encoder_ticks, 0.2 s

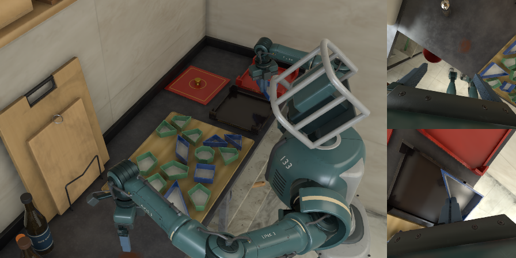R joints 100 122 -97 102 -99 97 46, 163 -634 114, -9 -4 -100, -91 -40 10, 2. L joints 115 40 -103 79 108 -97 38, 522 246 271, 0 0 -100, 0 -100 0, 110. Torso joints 318. Base. Camera 268 979 1301, 9 -74 -66, -99 -12 0
3190,3433,950,3204,921,3155,2570,2,3362,2506,873,2952,3280,944,2481,110,318,0,0,2048

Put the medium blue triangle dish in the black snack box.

3186,3436,942,3196,920,3144,2580,0,3362,2506,873,2952,3280,944,2481,110,318,0,0,2048
